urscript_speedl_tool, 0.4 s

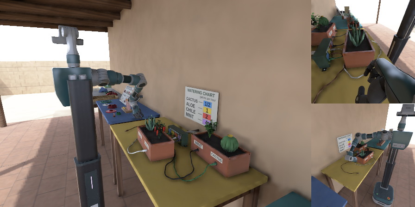R -124 490 1503, 56 83 -5, -10 1 -99, 17, tips 17 25 106, 17 69 108, 7 43 74, -10 40 66, -21 39 59. Base. Camera 626, 0 23 97, 100 1 0

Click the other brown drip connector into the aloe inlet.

speedl(in_tool([-0.060, 0.008, -0.017, -0.39, -0.08, 0.58]), a=5)
rq_move(210)
set_thumb([0.000, 0.000, 0.000])
set_index([0.000, 0.000, 0.000])
set_middle([0.000, 0.000, 0.000])
set_ring([0.000, 0.000, 0.000])
set_little([0.000, 0.000, 0.000])
set_base([0.000, 0.000, 0.000])
